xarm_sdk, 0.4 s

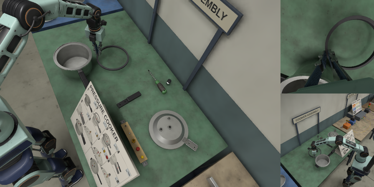R 643 189 922, 0 0 -100, 50 -87 0, 9. Base. Camera 221 -488 1767, 42 29 -86, 70 -70 10
arm.set_servo_cartesian([643.4, 188.9, 922.1, 180.0, -0.1, 29.7])
arm.set_gripper_position(58)
base.move(0.0, 0.0, 0.0)

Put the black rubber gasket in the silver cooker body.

arm.set_servo_cartesian([606.6, 209.8, 1015.8, 180.7, 0.3, 29.7])
arm.set_gripper_position(2)
